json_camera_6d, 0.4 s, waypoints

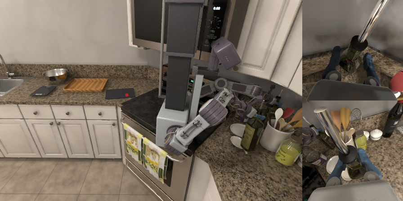R 576 79 865, 90 36 24, 3 49 -87, 23. L 870 11 1144, 86 25 44, 28 48 -83, 55. Base. Camera 794, 1 -87 -50
{"right": {"position": [0.576, 0.079, 0.865], "rotation": [0.433, -0.791, -0.433, 0.032, 0.493, -0.869], "gripper": 0.023}, "left": {"position": [0.870, 0.011, 1.144], "rotation": [0.422, -0.838, -0.346, 0.278, 0.483, -0.830], "gripper": 0.055}, "base": [0.000, 0.000, 0.000]}

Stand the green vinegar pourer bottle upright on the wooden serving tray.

{"right": {"position": [0.577, 0.077, 0.864], "rotation": [0.435, -0.790, -0.433, 0.033, 0.494, -0.869], "gripper": 0.000}, "left": {"position": [0.887, 0.008, 1.147], "rotation": [0.426, -0.833, -0.353, 0.267, 0.489, -0.831], "gripper": 0.000}, "base": [0.000, 0.000, 0.000]}
